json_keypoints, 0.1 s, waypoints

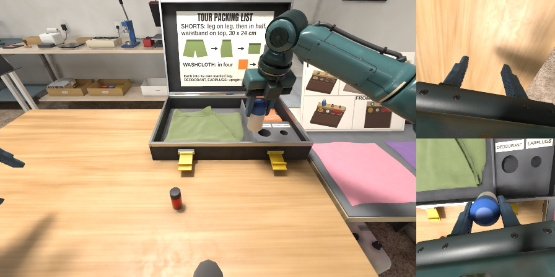R 567 -139 956, 25 5 -97, 14 -99 -1, 43. L 333 381 939, 34 0 -94, -94 0 -34, 60. Base. Head 0 38. Camera 116 0 1209, 79 0 -62, 0 -100 0
{"right": {"points": [536.0, -144.5, 1071.6, 562.1, -107.6, 956.0, 571.1, -170.1, 955.3]}, "left": {"points": [292.7, 381.6, 1052.0, 295.6, 380.9, 925.5, 371.0, 381.2, 952.6]}, "base": [0.0, 0.0, 0.000], "head": [0.000, 0.663]}

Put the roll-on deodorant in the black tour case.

{"right": {"points": [581.9, -180.7, 1065.4, 611.0, -148.8, 949.7, 614.7, -206.9, 949.2]}, "left": {"points": [292.5, 381.7, 1052.4, 295.4, 380.9, 926.0, 370.8, 381.3, 953.1]}, "base": [-0.1, 0.1, 0.000], "head": [0.018, 0.655]}
